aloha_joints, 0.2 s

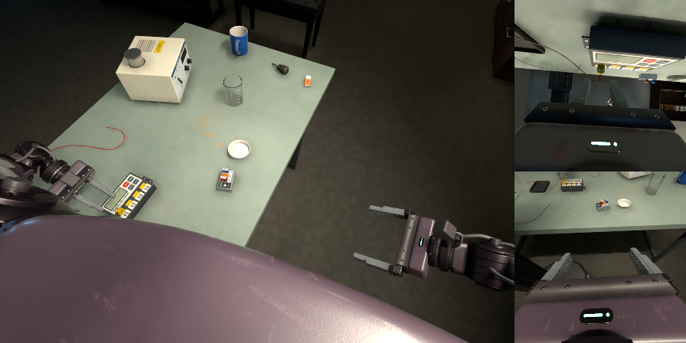R joints 57 80 -99 116 -19 25 -147, 359 -148 974, 12 83 -54, 99 -9 8, 110. L joints 24 71 -106 38 46 96 54, 214 529 882, -6 -85 -52, 100 -7 0, 36. Torso joints 850. Base. Camera 115 26 1544, 46 18 -87, 37 -93 0
[0.421, 1.248, -1.844, 0.659, 0.796, 1.671, 0.940, 0.32, 1.000, 1.393, -1.733, 2.029, -0.331, 0.428, -2.565, 1.00, 0.850, 0.000, 0.000, 0.000]

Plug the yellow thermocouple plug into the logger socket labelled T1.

[0.442, 1.306, -1.805, 0.666, 0.760, 1.746, 0.934, 0.32, 1.000, 1.393, -1.733, 2.029, -0.331, 0.428, -2.565, 1.00, 0.850, 0.000, 0.000, 0.000]
